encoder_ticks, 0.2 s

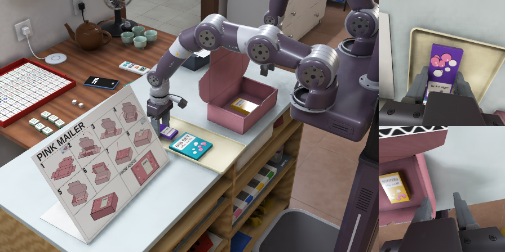R joints -4 29 28 112 -1 11 8, 381 -165 121, 1 0 -100, -4 -100 0, 44. L joints 11 76 -1 68 0 37 -8, 562 290 34, 1 0 -100, 7 -100 0, 49. Torso joints 785. Base. Camera -316 1322 1074, 47 -64 -61, -81 -59 -1
1999,2381,2363,3321,2035,2168,2134,44,2178,2913,2036,2820,2051,2464,1960,49,785,0,0,2048

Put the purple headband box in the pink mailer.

1998,2380,2363,3322,2033,2167,2136,44,2181,2760,2081,2991,2052,2403,1939,46,785,0,0,2048
